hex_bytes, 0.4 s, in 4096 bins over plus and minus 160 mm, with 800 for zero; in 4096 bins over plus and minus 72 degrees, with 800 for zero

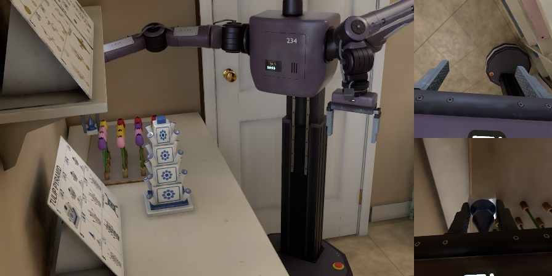R -489 730 1832, 4 99 -10, 96 -1 29, 41. L 373 554 1269, 0 100 0, -86 0 51, 110. Base. Camera 852, -2 40 92, 100 5 0

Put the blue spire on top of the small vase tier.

7F67F97E08027F3800B6D800800800800800800000800800800
